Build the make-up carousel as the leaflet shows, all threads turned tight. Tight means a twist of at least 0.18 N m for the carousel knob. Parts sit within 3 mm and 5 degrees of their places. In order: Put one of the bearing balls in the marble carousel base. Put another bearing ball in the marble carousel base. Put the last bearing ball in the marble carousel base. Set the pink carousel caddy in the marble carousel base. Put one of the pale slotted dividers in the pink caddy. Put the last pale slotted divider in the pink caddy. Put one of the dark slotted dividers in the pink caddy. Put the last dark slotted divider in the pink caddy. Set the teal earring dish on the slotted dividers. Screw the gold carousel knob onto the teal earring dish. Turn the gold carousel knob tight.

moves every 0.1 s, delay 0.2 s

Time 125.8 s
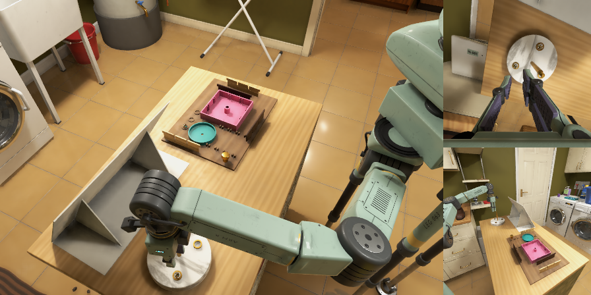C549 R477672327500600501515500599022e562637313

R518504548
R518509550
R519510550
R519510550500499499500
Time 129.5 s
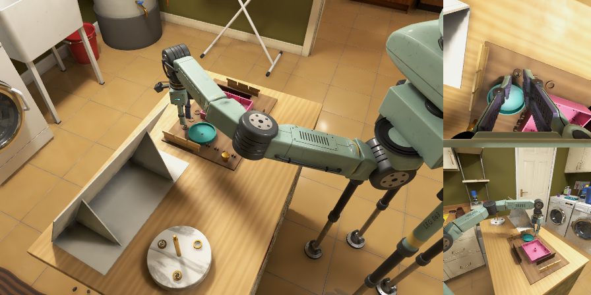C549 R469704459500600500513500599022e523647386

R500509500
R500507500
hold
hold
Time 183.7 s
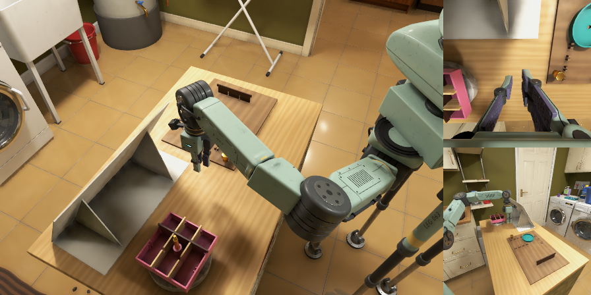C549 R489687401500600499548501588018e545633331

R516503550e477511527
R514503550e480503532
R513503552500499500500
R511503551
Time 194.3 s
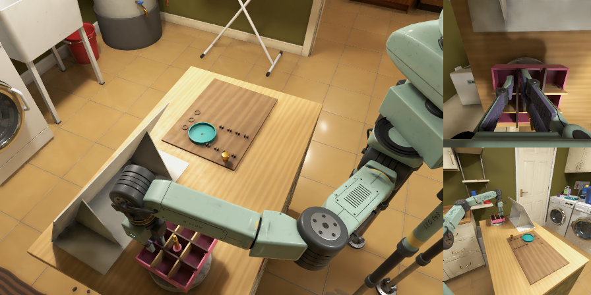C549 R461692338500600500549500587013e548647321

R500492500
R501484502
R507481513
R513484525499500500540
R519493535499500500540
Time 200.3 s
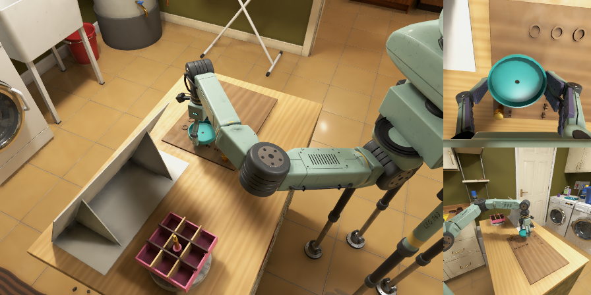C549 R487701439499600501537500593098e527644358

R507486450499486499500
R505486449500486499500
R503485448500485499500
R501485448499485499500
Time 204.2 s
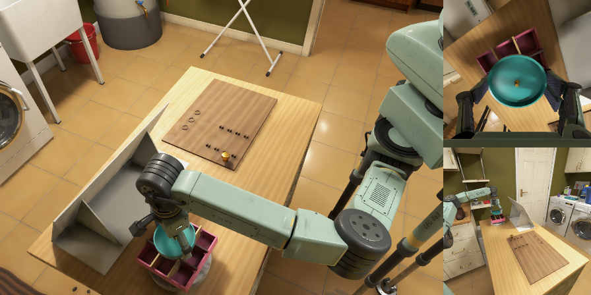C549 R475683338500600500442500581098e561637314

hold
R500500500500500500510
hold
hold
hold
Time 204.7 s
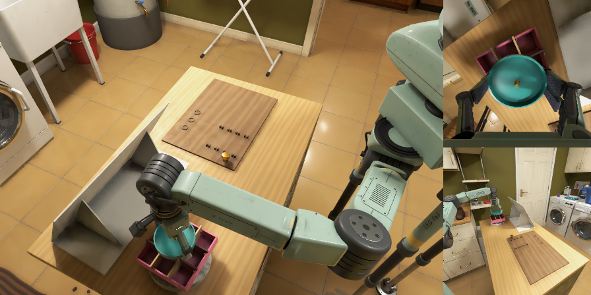C549 R475683338500600500442500581102e561637314

hold
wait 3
R500492500
R500484500
R501479502
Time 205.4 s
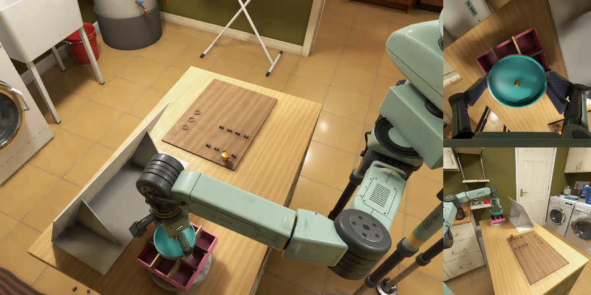C549 R475683338500600500442500581108e561636314

R503478506500498500500
R508487521500494500500
R514498537500491500460
R517506546500489500460
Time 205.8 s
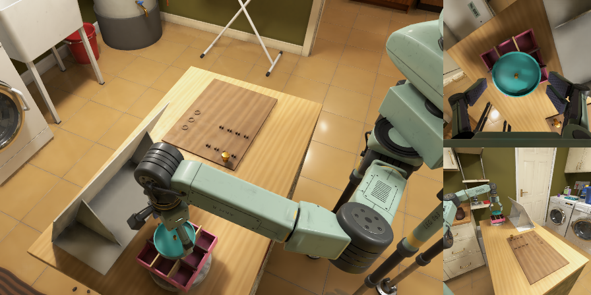C549 R476674340499600500440500580108e562632316

R518511549501487500460
R519514550501487499460e495501503
R519514549501488499460e489511502
R519514550501488500460e487510504
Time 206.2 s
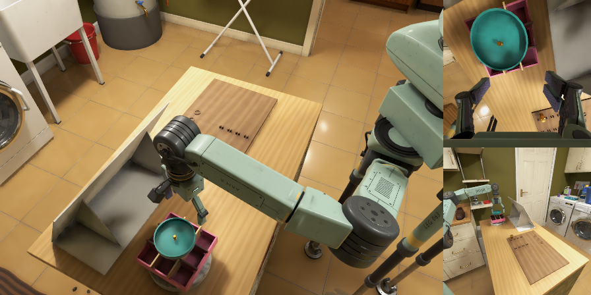C549 R484677360499600500427500568091e562630317

R518513548500488500464e488501509
R518513550500487499500e483505512
R518514549501487499500e480511512
R518514548501488500500e481506515
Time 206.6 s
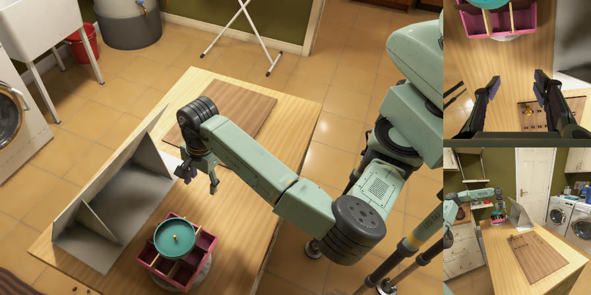C549 R491682379499600500417500555060e558632319

R519513550501488500500e481501519
R519513549500488500500e477509521
R518513548501488499500e476510523
R515513542501489499500e481504522
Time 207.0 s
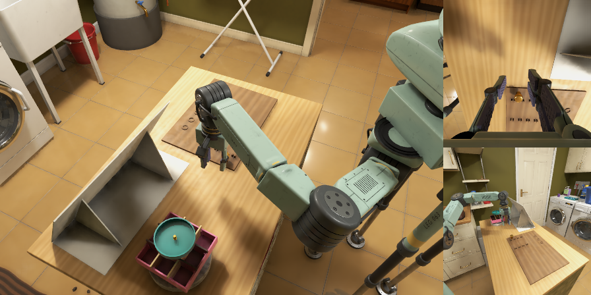C549 R500689403500600500407500536042e546635329

R512512532500491500500e487499519
R508512519500495500500
R503512507
R500508501
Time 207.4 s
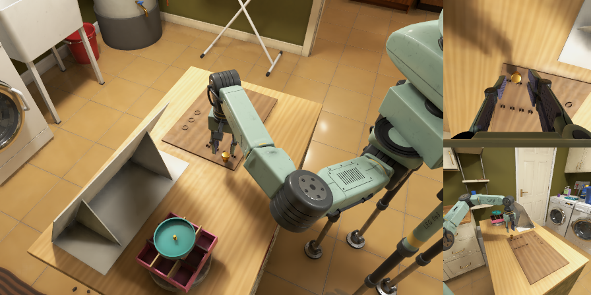C549 R506695420500600499402500522042e540636337

R500503500501500500500
hold
hold
hold
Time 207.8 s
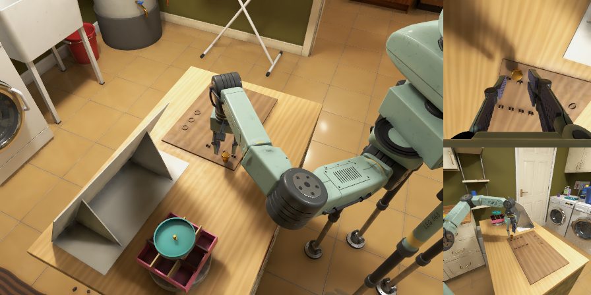C549 R506697421500600500402500521042e539637337

R500507500
R500514500
R500515500
R500512500
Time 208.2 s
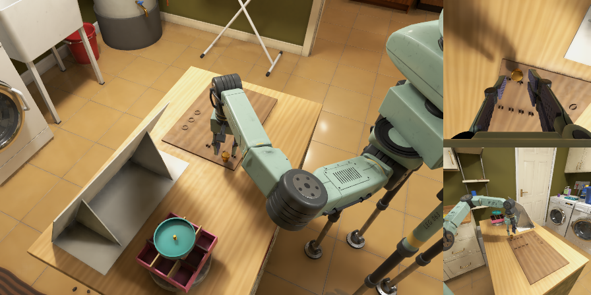C549 R506700421500600500402500521042e539639337

R501509500
R500506500
R500503500
R500501500
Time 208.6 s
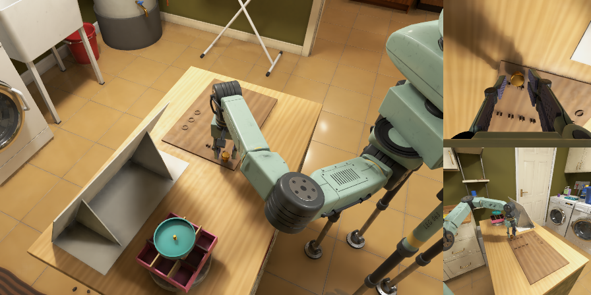C549 R506704421500600500402500521042e538640336

hold
R500500500500500500472
hold
hold
hold
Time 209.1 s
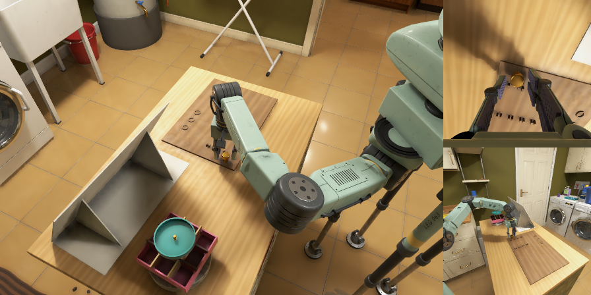C549 R506705421500600500402500521039e538640336

hold
hold
hold
hold
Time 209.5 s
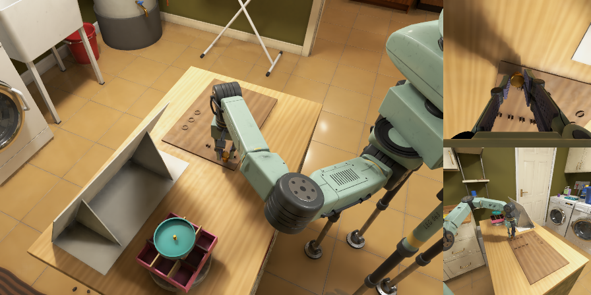C549 R506705421500600500402500521026e538640336

hold
hold
R500492499
R498483496500499500500
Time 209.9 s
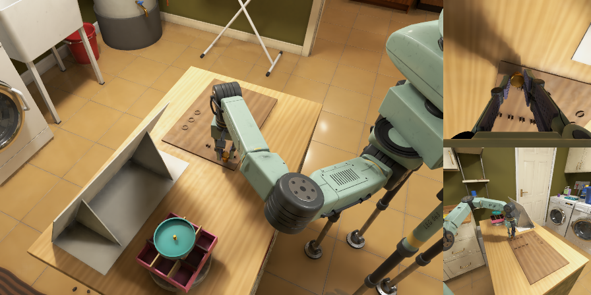C549 R506705421500600500402500521025e538640336

R494478485500494500500
R489478471500490500500
R485477460500487500500
R484478456500485500500e521493478
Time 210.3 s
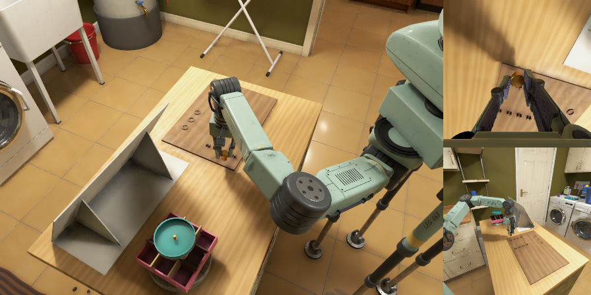C549 R504696414500600500401500513025e543636332

R482478455499484500500e520495480
R482479454499483500500
R483479454500484500500
R483479455500485500500
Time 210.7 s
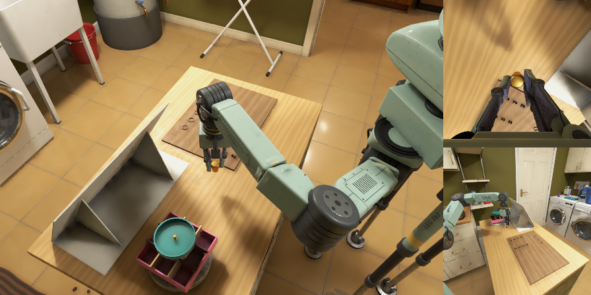C549 R497688397500600500400500492025e550635325

R483478454499484500500
R482478454499483500500
R483479455500484500500
R483479455500485500500
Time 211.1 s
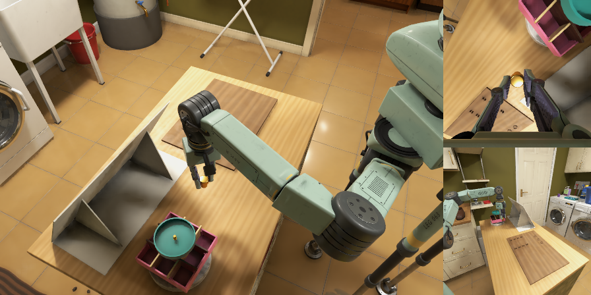C549 R489677374500600501406500465025e559630319

R482478454499484500500
R483479455499484500500
R483480455499484500500
R483482456499485500500e497498504
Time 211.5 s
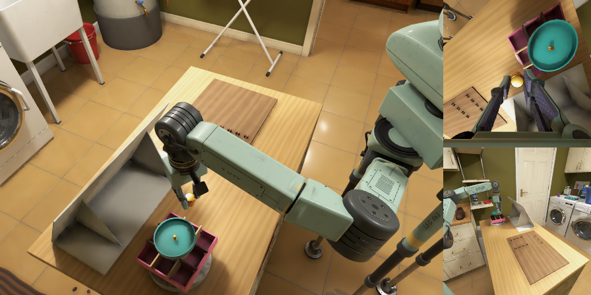C549 R483669357500600501416501446025e562628318

R486496466499488501500
R490511476499491501500
R495516487
R498514496500499500500
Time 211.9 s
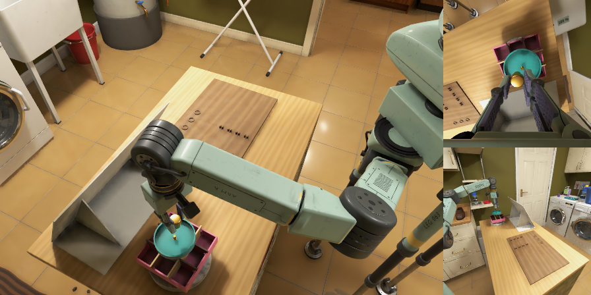C549 R476665339500600501428501430025e561627319

R500508500
hold
hold
hold
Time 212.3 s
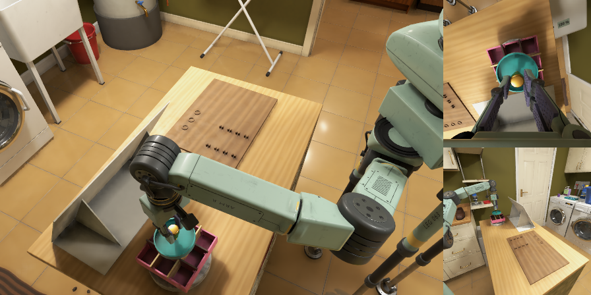C549 R475670337500600501430500428025e561630318

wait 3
R500502501
R499503502499500500500
R499504501
R500504500
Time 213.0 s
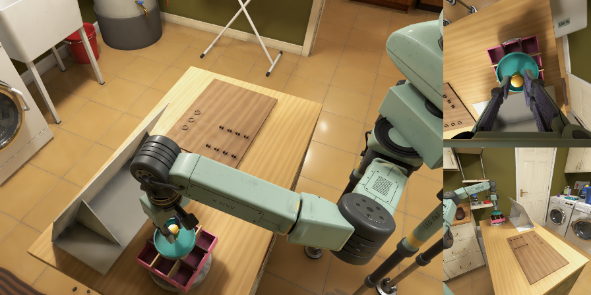C549 R475670338500600500430500429025e561630318

R501505500
R500505500
R500505500
R500505500
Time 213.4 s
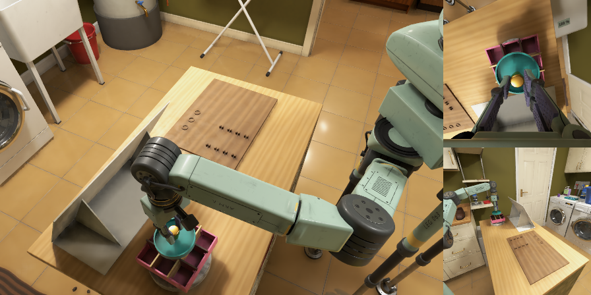C549 R475672338500600500430500429025e561630317

hold
hold
R500501501500511500500
R500501501500524500500
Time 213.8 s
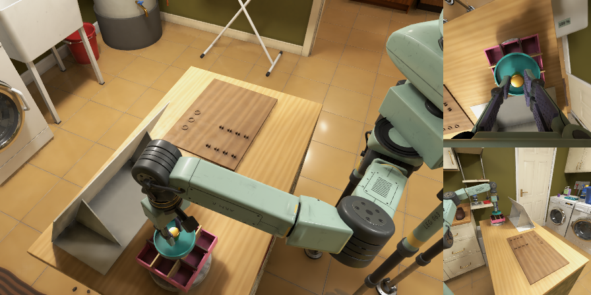C549 R475673338500600500430500429025e561631317

R500501501500537500500
R500501501500547500500
R500501501500552500500
R500501501500552500500
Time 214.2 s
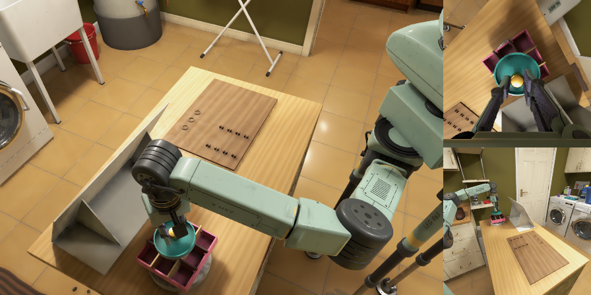C549 R475673338500600500404500473025e561633316

R500501501500553500500
R500501500500554500500
R500501500500552500500
R500501501500552500500
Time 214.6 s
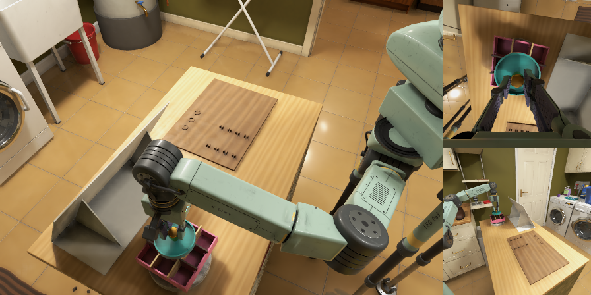C549 R475673338500600500413500550025e560637315

R500501501500553500500e496511498
R500501501500552500500e499504499
R500501501500552500500e500496501
R500501501500552499500
